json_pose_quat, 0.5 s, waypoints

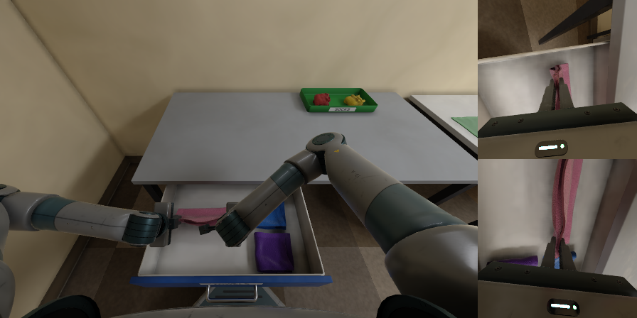R 403 17 746, 44 0 -90, 90 0 44, 10. L 402 243 746, 44 0 -90, 90 0 44, 10. Base. Head 0 49. Camera 133 2 1423, 66 0 -75, 0 -100 0
{"right": {"position": [0.403, 0.017, 0.746], "rotation": [0.159, 0.691, 0.687, 0.159], "gripper": 0.010}, "left": {"position": [0.402, 0.243, 0.746], "rotation": [0.159, 0.688, 0.690, 0.158], "gripper": 0.010}, "base": [0.000, 0.000, 0.000], "head": [-0.001, 0.851]}

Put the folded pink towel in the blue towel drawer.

{"right": {"position": [0.384, 0.018, 0.727], "rotation": [0.153, 0.692, 0.689, 0.152], "gripper": 0.005}, "left": {"position": [0.383, 0.244, 0.728], "rotation": [0.152, 0.690, 0.691, 0.151], "gripper": 0.005}}
